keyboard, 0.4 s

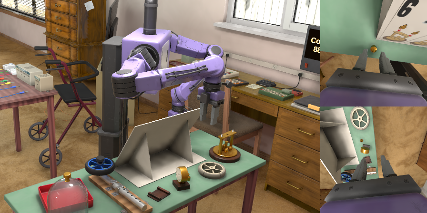R 222 559 1372, 0 100 0, 71 0 -71, 42. L 133 822 1815, 0 100 1, -77 0 -64, 36. Base. Camera 884, 2 35 94, 100 -6 0

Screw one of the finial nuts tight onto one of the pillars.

L> f1
